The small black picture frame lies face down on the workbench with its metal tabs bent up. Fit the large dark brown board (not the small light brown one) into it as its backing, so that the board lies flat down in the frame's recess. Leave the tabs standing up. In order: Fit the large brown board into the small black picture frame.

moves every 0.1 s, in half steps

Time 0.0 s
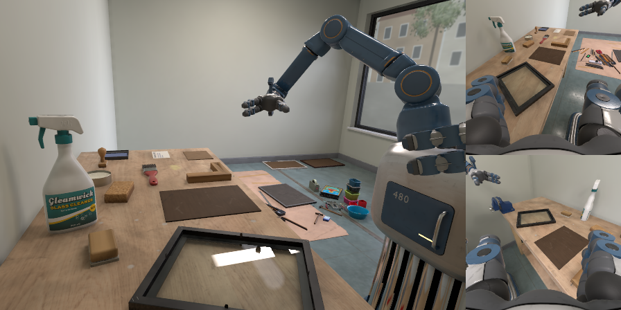C515 R529522498468522408406507534115t500428616i515570617m485570617e591454520 L569518343436534569573500568115t500572616i515429617m485429617e643438331

hold
R496490487502504496500
R492476467505512488500
R486462443508520479500
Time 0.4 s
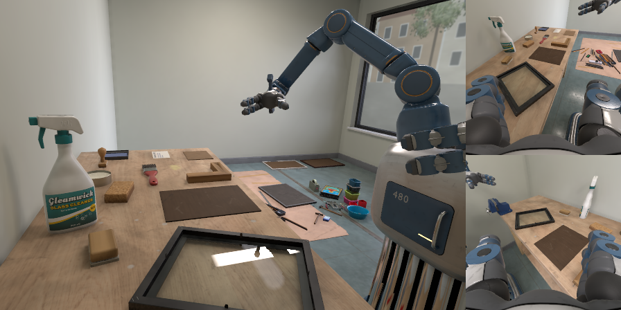C515 R527519493464526410409513540115t500428616i515570617m485570617e593450517 L569518343436535569573500568115t500572616i515429617m485429617e643438331

R479452425510526475500
R468450413509532471500
R458452408508536466500
R450458405505538466500
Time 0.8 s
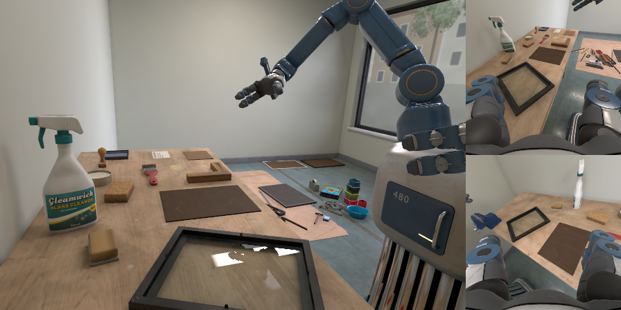C515 R521509476453539421424527559115t500428616i515570617m485570617e601434506 L569518343436534569573500568115t500572616i515429617m485429617e643438331

R441466405502538466500
R433476410499538466500
R424486412495540467500
R418500418489540470500
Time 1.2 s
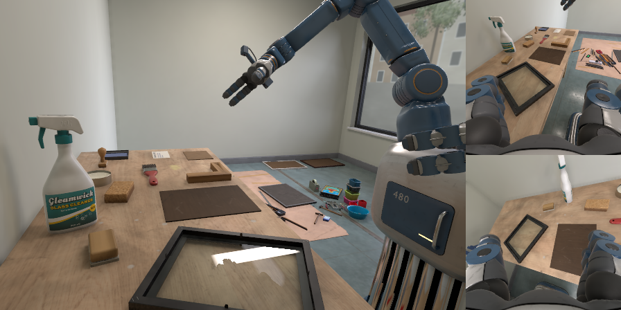C515 R505504453443553437458546578115t500428616i515570617m485570617e600430497 L569518343436534569573500568115t500572616i515429617m485429617e643438331

R414510422486540472500
R408522427483542475500
R403534434480542478500
R403546442478540479500
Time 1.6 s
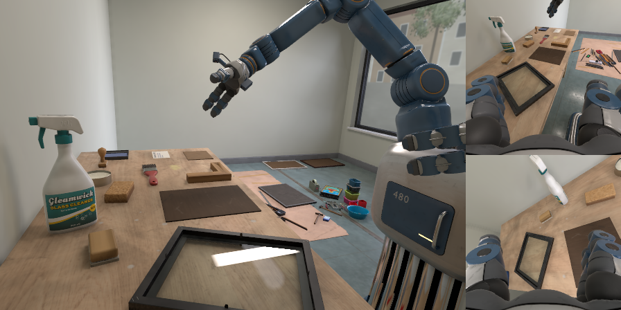C515 R485509438436557448493562578115t500428616i515570617m485570617e585437486 L569518343436534569573500568115t500572616i515429617m485429617e643438331

R404554449476540482500
R406562458473542484500
R409572464470542487500
R417576473471538491500
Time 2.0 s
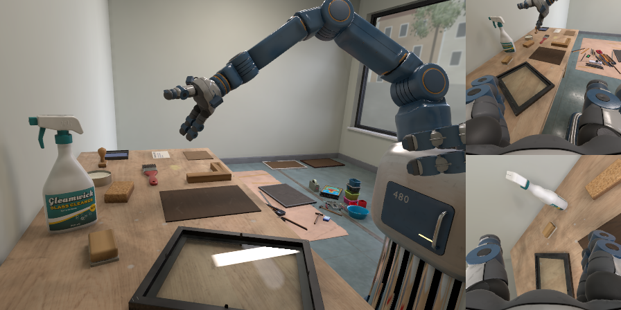C515 R465523428429555457523576561115t500428616i515570617m485570617e569453474 L569518343436534569573500568115t500572616i515429617m485429617e643438331

R427578482473534494500e440612511
R433578488475532493500e449632527 L501498501
R435588496472534493500e455654524
R433592506470538497500e466654495
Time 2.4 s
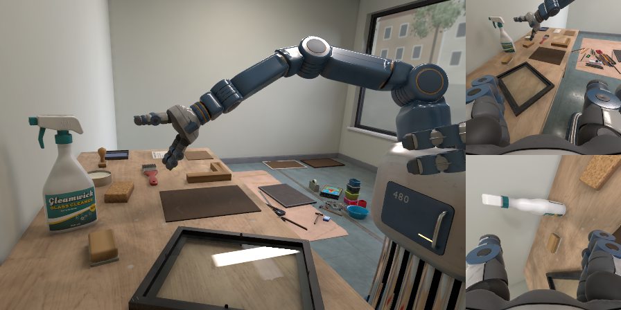C515 R451541424422552465540584536115t500428616i515570617m485570617e558480476 L569518343436535569573500568115t500572616i515429617m485429617e643438331

R446592511475534499500e483628472
R463580512479526500500e492604467 Le501500499
R478562512486516499500e501576475
R488544514492510500500e501550480
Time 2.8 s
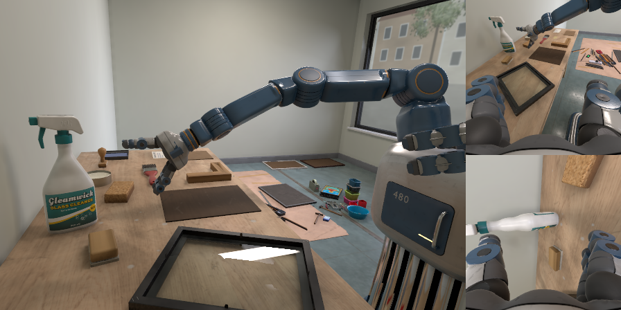C515 R444556426417549472546587517115t500428616i515570617m485570617e556502470 L569518343436534569573500568115t500572616i515429617m485429617e643438331

R494524508e501528489
R497510503
hold
hold
hold
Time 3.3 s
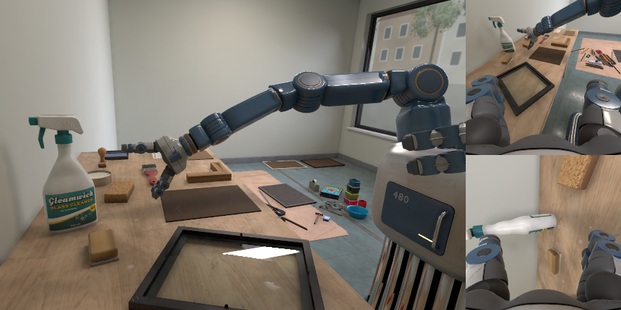C515 R443559426417548472546588515115t500428616i515570617m485570617e556506468 L569518343436534569573500568115t500572616i515429617m485429617e643438331

hold
R501518501
R499536501
R499540501
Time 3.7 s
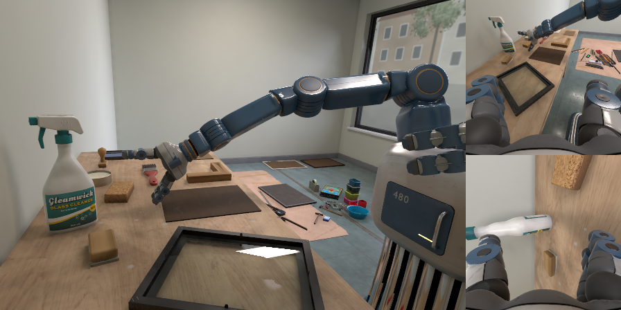C515 R443564427417548472546588515115t500428616i515570617m485570617e556509466 L569518343436534569573500568115t500572616i515429617m485429617e643438331

R499532499
R503524500
R505518503
R510514505
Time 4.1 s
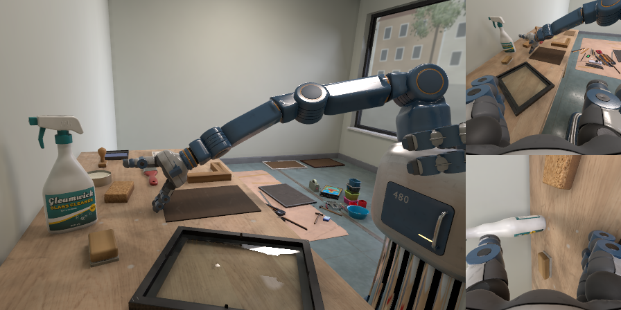C515 R444569427417548472546587516115t500428616i515570617m485570617e557514464 L569518343436534569573500568115t500572616i515429617m485429617e643438331

R515508505
R522502510500502500500e503496557
R529500514e502498565
R534500517i500502499m500502499
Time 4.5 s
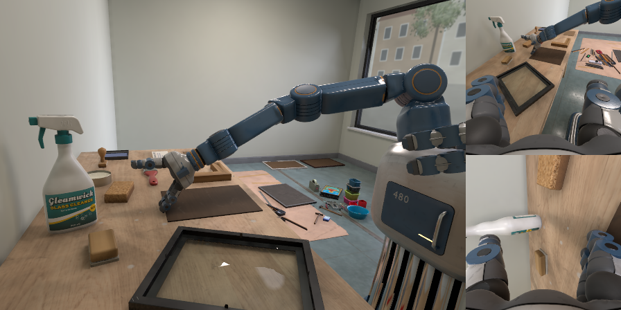C515 R448570429417548473546587515115t500428616i515569618m485569618e558514475 L569518343436534569573500568115t500572616i515429617m485429617e643438331

R540498523i500503499m500503499
R548498530
R553500533i500503499m500503499
R552500531
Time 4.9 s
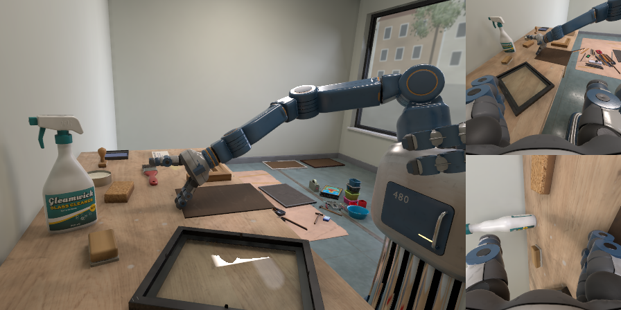C515 R459569435417548473546588515115t500428616i515571618m485571618e561514492 L569518343436534569573500568115t500572616i515429617m485429617e643438331

R545500527
R537502520i500501499m500502499
R527498516m500501499
R516484512500498500500
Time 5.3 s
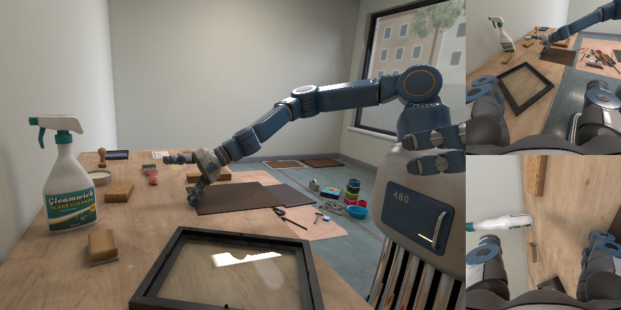C515 R466569439417548473546588515115t500428616i515571617m485571618e565515502 L569518343436534569573500568115t500572616i515429617m485429617e643438331

R512468511500496500500t500502500i500498499m500498499
R526460525499490501500t500508500i500491500m500491500
R544460544498482504500t500512500i500487500m500488500
R564468566498474504500t500511500i500488500m500488500
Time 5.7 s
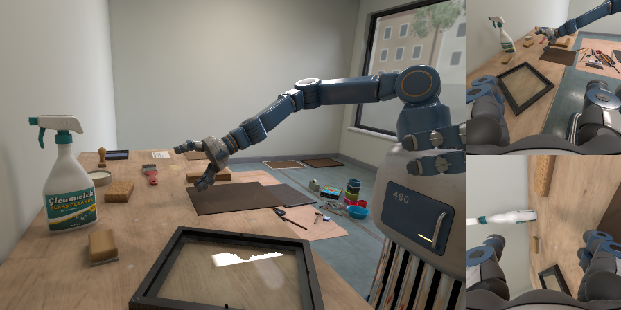C515 R472561445418547467543588518106t500435616i515563618m485563618e569508512 L569518343436534569573500568115t500572616i515429617m485429617e643438331

R578480578497468503500t500511500i500488500m500489500
R583492584498464504500t500511500i500488500m500489500
R585498585497464505500t500511500i500488500m500489500
R587504586496464504500t500510500i500488500m500489500
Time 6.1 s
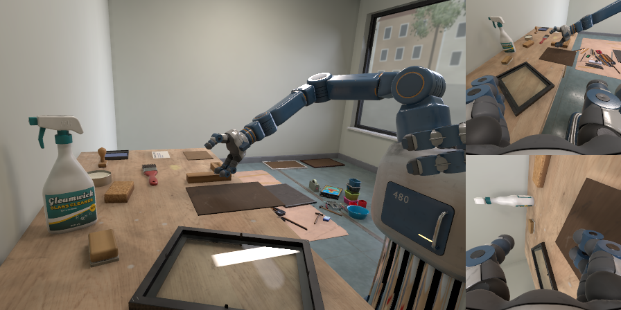C515 R492559465429543444534590527077t500449616i515548617m485549618e586502532 L569518343436534569573500568115t500572616i515429617m485429617e643438331

R586508587496464504500t500510500i500488500m500489500
R585512585496464504500t500511500i500488500m500488500
R583518584496466504500t500511500i500488500m500488500
R582524585494466503500t500512500i500489500m500488500
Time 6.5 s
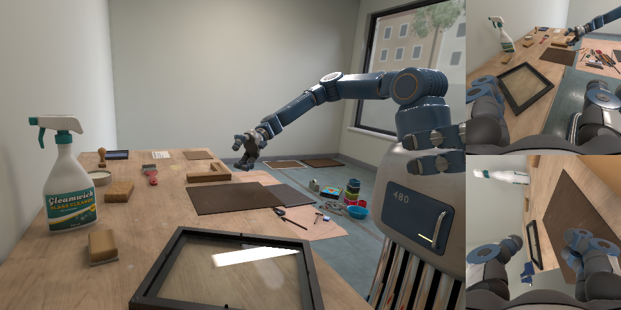C515 R508561481442540429525592531055t500460617i515536618m485538618e602501543 L569518343436534569573500568115t500572616i515429617m485429617e643438331

R582530585494466503500t500506500i500494500m500494500
R579542579494466503500t500507500i500495500m500494500e535536512
R573554572494468503500t500504499i500497499m500497499e518546502
R552564552496476501500t500507497i500494498m500494498e503552495
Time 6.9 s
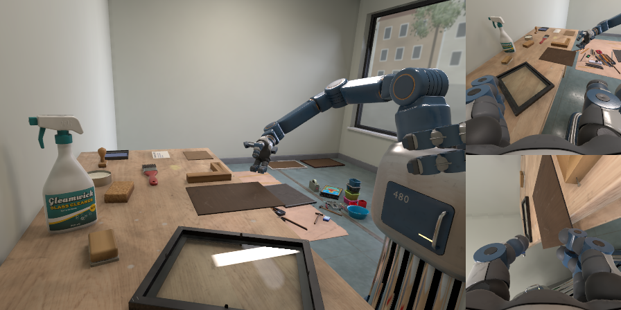C515 R526571500462535414514594532039t500469616i515529617m485530617e610507545 L569518343436534569573500568115t500572616i515429617m485429617e643438331

R532564530497486500500t500502500i500499500m500498500
R516554512497492500500
R505536503t500499501
R501522499
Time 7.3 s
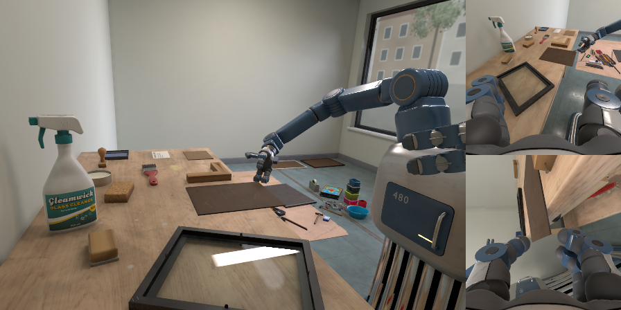C515 R529582503467534412512594532036t500470616i515528617m485529618e609517543 L569518343436534569573500568115t500572616i515429617m485429617e644438331

R501510499
R500502500
hold
hold
R497510494
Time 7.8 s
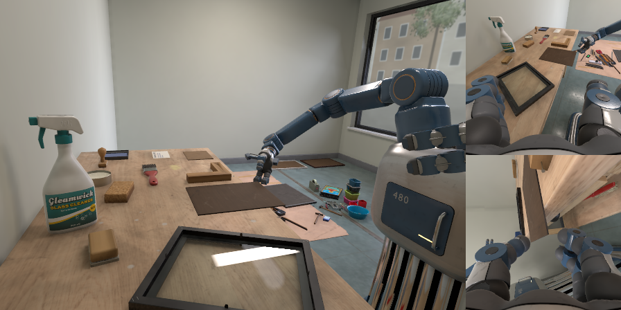C515 R529583503467534412512594532036t500470616i515528617m485529618e608517543 L569518343436534569573500568115t500572616i515429617m485429617e644438331

R491520487
R487520477501498501500
R486516469
R485512465
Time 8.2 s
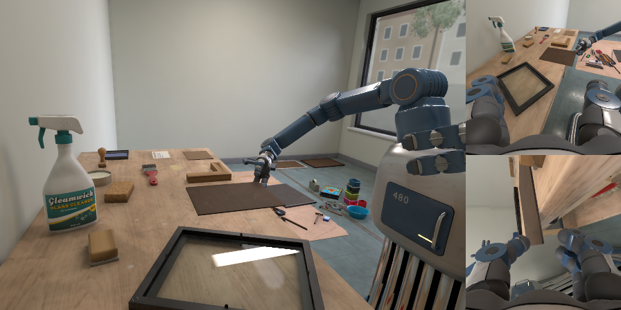C515 R526587497467534412511594532036t500470616i515528617m485529618e605521541 L569518343436534569573500568115t500572616i515429617m485429617e644438331

R485506462t500503500i500497500m500497500
R486502467t500503499i500498499m500498499
R490502471t500507497i500495498m500495498
R493500480t500505500i500496500m500495500
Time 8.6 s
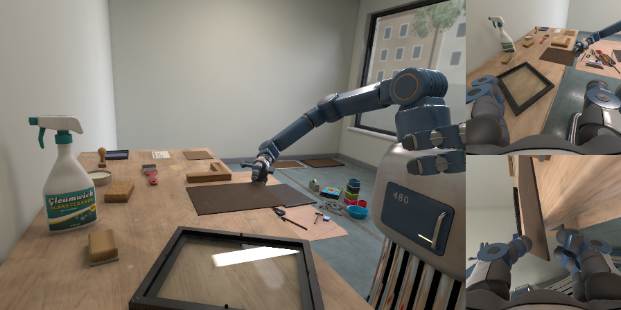C515 R523588490468534412511594532029t500474615i515525616m485526617e602522539 L569518343436534569573500568115t500572616i515429617m485429617e644438331

R495500486
Rt500502501i500497501m500497501
R500500497t500503499i500497499m500497499
Rt500508496i500493497m500493497
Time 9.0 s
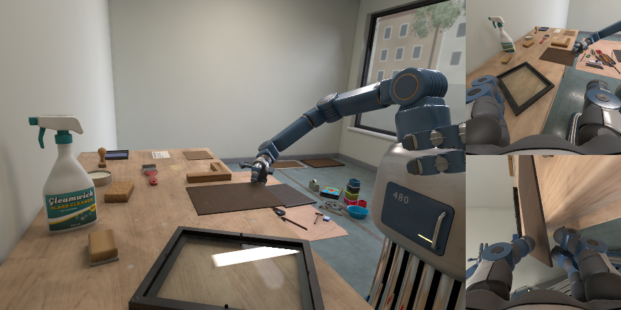C515 R523588488467534412511594532022t500478615i515522617m485522617e602522538 L569518343436534569573500568115t500572616i515429617m485429617e644438331

Rt500504500i500496500m500495500
hold
Rt500501502i500498501m500498501
Rt500503501i500496500m500496500
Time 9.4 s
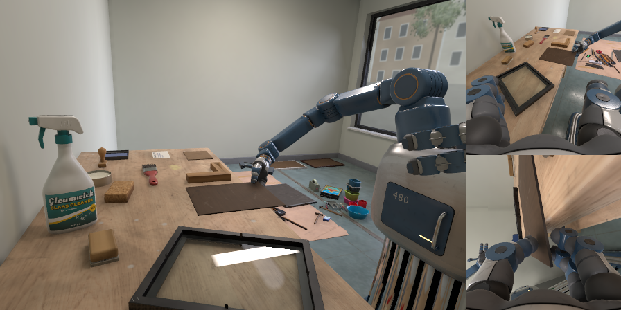C515 R523588489467534412511594532014t500482616i515518617m485518617e602522538 L569518343436534569573500568115t500572616i515429617m485429617e644438331

Rt500504500i500496500m500495500
Rt500505500i500496500m500495500
Rt500505500i500495501m500494503
Rt500505500i500494503m500494502
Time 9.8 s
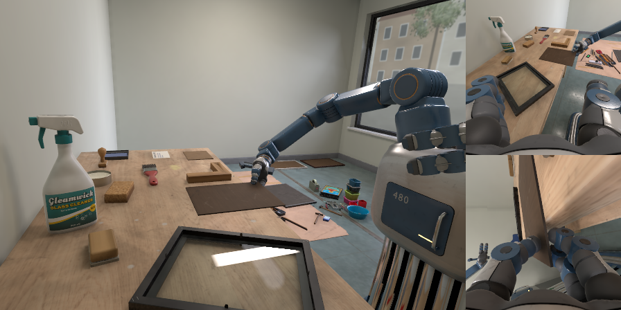C515 R523588489467534412511594532006t500486616i515515618m485514619e602522539 L569518343436534569573500568115t500572616i515429617m485429617e644438331

Rt500499500i500494502m500493500
Ri500493500m500493498
Rt500500499i500493498
Rt500509496i500493496m500495497
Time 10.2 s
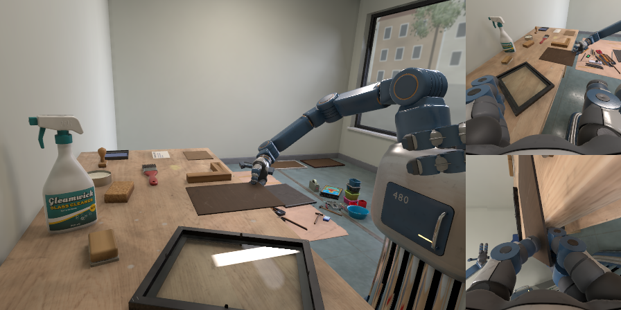C515 R523588489467534412511594532001t500485616i515509620m485509620e602522539 L569518343436534569573500568115t500572616i515429617m485429617e644438331

Rt500515491i500490493m500490494
Rt500518487i500487490m500486491
R501496501t500516488
R501482501499500499500t500515490
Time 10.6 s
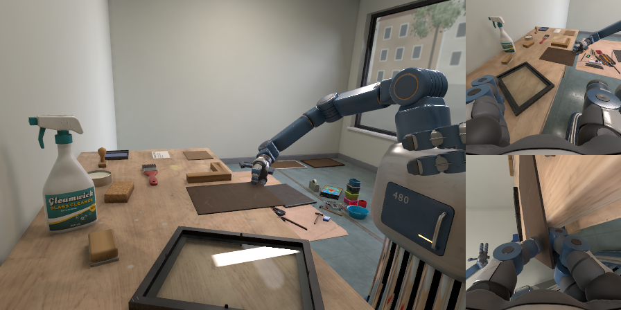C515 R523587489468534412511594532000t500489614i515509619m485509619e602522539 L569518343436534569573500568115t500572616i515429617m485429617e644438331

R500464500497502500500m500486491
R500444500496502501500e516472515
R500426500494500503500e518462517
R502412496494500503500e520452520
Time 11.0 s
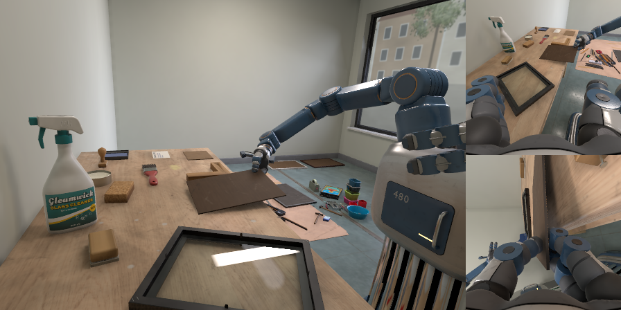C515 R523574488467531411511595529000t500489615i515510619m485508619e604515542 L569518343436534569573500568115t500572616i515429617m485429617e643438331

R502402493491502502500
R502398487491502502500
R502398482493502504500
R504402472493504504500
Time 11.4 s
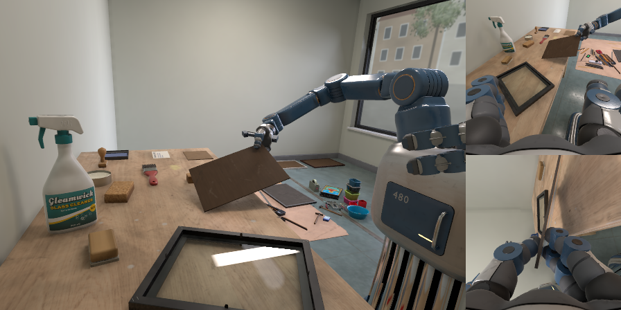C515 R523555486465527410510596525000t500488616i515510619m484508619e609502545 L569518343436534569573500568115t500572616i515429617m485429617e644438331

R506406462493506504500
R510416448494508503500e522462507
R512426433494510503500e521472505
R514442420494512503500t500516488m501487492e514488504
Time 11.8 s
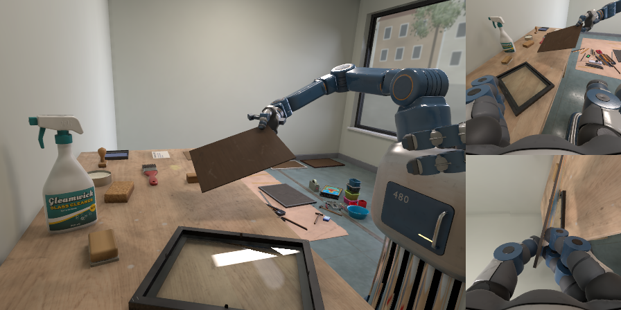C515 R525535472458523412510597520000t500488616i515510619m484508619e613492547 L569518343436534569573500568115t500572616i515429617m485429617e643438331

R518458412497514503500
R518472406497516503500
R518484403497516503500
R518494400497514503500
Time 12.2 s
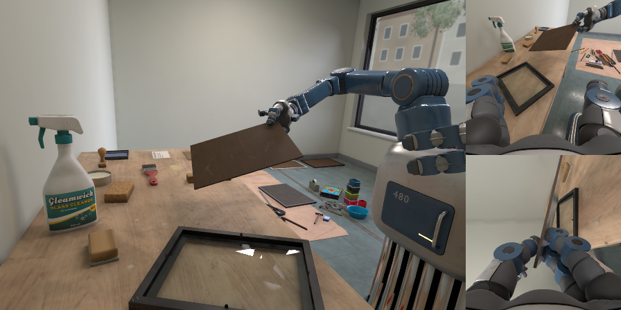C515 R529529451448521417511598518000t500488616i515510619m484508619e613495547 L569518343436534569573500568115t500572616i515429617m485429617e643438331

R518500400499516501500
R518508400499516501500
R518512400499516501500
R517518402499516501500e438604446
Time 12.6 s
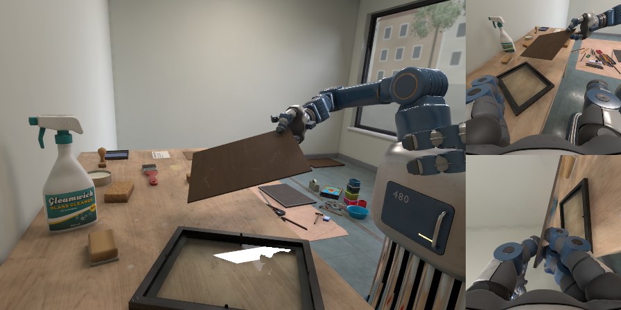C515 R533532429438520424513598516000t500488616i515510619m484508619e602513541 L569518343436535569573500568115t500572616i515429617m485429617e643438331

R517522405499516501500
R517526405499516501500
R516530407500516500500
R516532419501512501500
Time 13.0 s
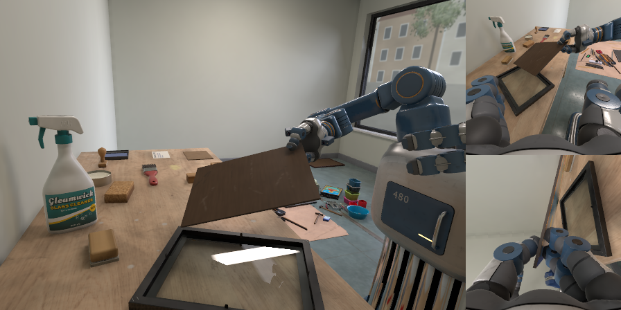C515 R537538408430520431515598514000t500488616i515510619m484508619e589535523 L569518343436535569573500568115t500572616i515429617m485429617e643438331

R514530434501510501500
R508526455499508501500e482536447
R507520472499506501500e480508469
R504510486
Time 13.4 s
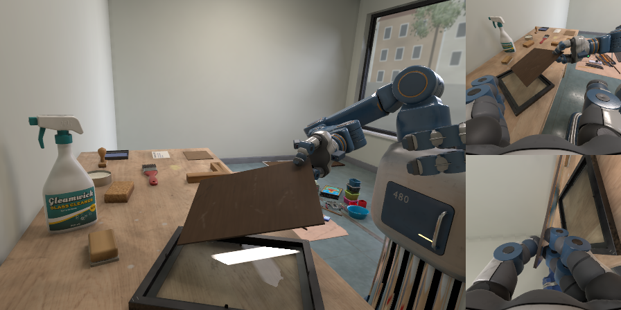C515 R539543399427520435515598513000t500488616i515510619m484508619e584543511 L569518343436534569573500568115t500572616i515429617m485429617e643438331

R500502494t500517487i501486491
R501500499
hold
hold
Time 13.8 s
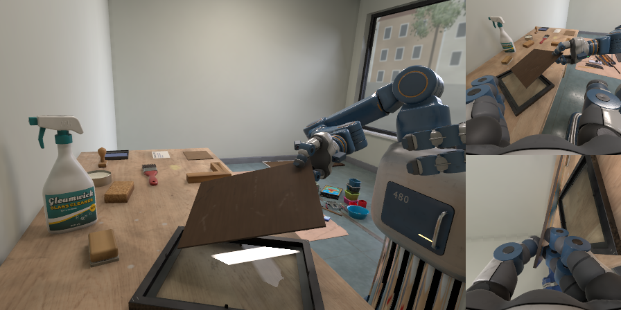C515 R539544398426520435516598513000t500488616i515510619m484508619e583544510 L569518343436534569573500568115t500572616i515429617m485429617e643438331

hold
hold
hold
R501496501
hold
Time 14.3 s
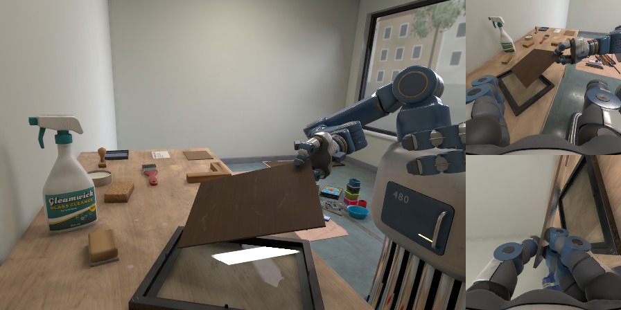C515 R539544398427520435516598513000t500488616i515510619m484508619e583543510 L569518343436534569573500568115t500572616i515429617m485429617e643438331

hold
hold
R500518500
R500540500501500501500e506504500
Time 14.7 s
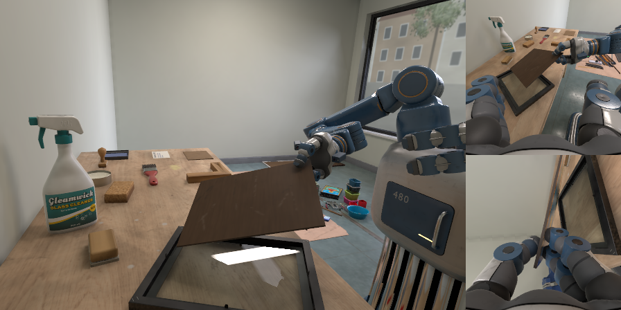C515 R539545398427520435516598513000t500488616i515510619m484508619e584544510 L569518343436534569573500568115t500572616i515429617m485429617e643438331

R500554500503500497500e497494503
R500560500504500496500
R499564499506500495500
R499566499508500491500
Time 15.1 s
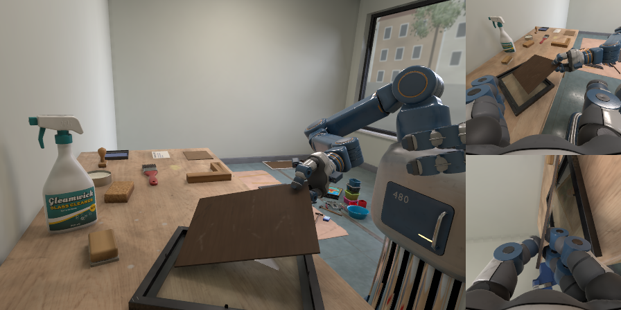C515 R538558398427525436519597517000t500488616i515510619m484508619e585545510 L569518343436534569573500568115t500572616i515429617m485429617e643438331

R496566498511498488500
R493564498514498485500
R492556497515498484500
R496548496514498485500
